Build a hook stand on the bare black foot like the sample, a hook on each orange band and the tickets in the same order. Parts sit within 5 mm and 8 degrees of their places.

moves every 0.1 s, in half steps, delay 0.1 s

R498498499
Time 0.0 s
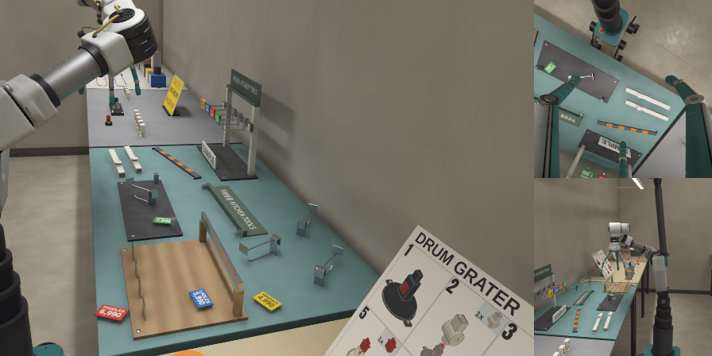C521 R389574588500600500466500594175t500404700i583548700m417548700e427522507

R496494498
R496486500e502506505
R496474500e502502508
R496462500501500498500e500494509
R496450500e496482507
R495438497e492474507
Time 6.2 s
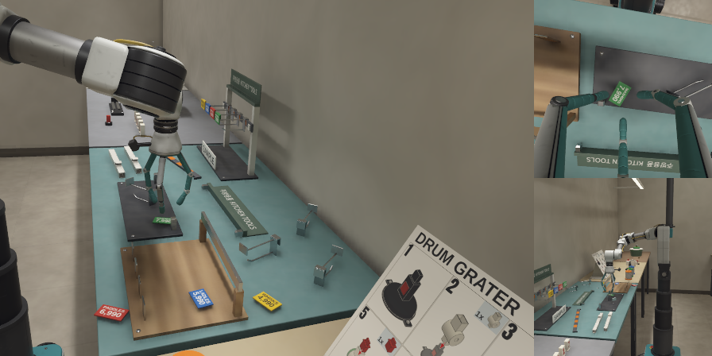C521 R445630523500600500501500600062t500462700i532519700m468519700e456533436

R495496504
hold
R495494504
hold
hold
R497498501
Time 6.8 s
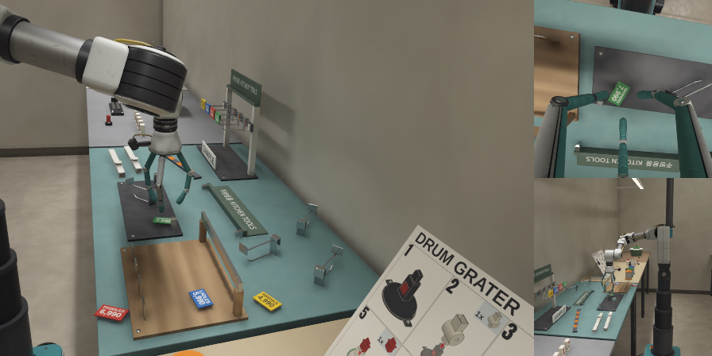C521 R444629524500600500501500600062t500462700i532519700m468519700e456533436

hold
R497500501
R497508501
R497518501
R496532500
R497542501e496518503
R497544501501502498500
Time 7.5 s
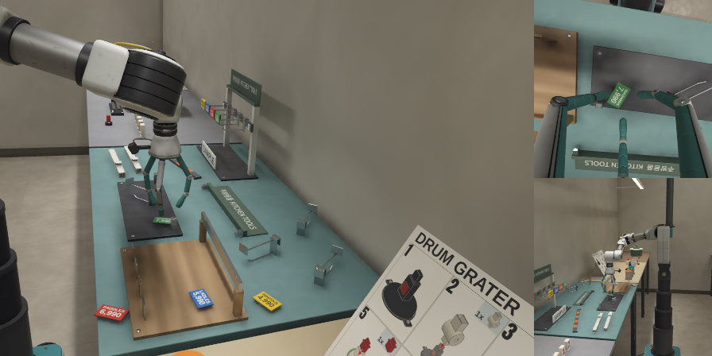C521 R444633524500600500501500600062t500462700i532519700m468519700e455534436

R497540501
R497532501
R499522502
hold
R497504501
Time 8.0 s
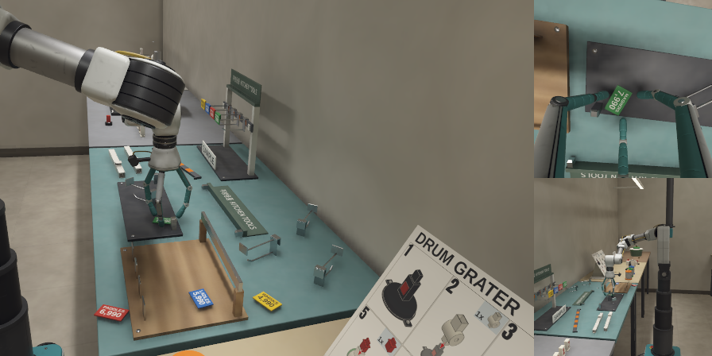C521 R444641524501600500502499600062t500462700i532519700m468519700e454538437

hold
Rt500503500i497498500m503498500
Rt500509500i493495500m507495500
Rt500512500i489494500m511494500
Rt500513500i489494500m511494500
Rt500503499i497498499m503498499
